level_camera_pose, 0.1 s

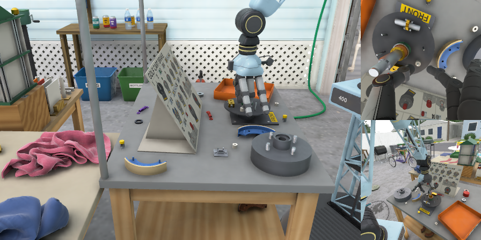R 224 454 1081, 0 100 1, 22 1 -97, 28, tips 0 -27 176, 30 120 161, 0 25 178, -30 120 161. Base. Camera 555, 0 44 90, 100 1 0
R556614520500600501522501403028t500500500i500500500m500500500r500500500 B500500500

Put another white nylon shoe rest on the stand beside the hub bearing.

R553610511500600501511501401026t500501500i500505496m500498500r500505496
